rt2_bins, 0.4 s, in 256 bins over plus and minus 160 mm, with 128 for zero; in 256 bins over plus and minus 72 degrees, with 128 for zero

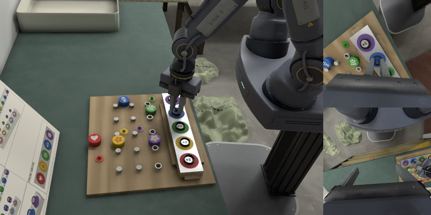R 312 -85 306, 0 0 -100, 0 100 0, 110. L 411 198 54, 0 1 -100, -88 47 0, 16. Base. Camera 491 890 679, -4 -74 -67, -100 -2 7

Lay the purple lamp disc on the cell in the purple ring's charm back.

0 128 128 128 128 128 128 0 139 134 142 128 128 126 217 128 128 128
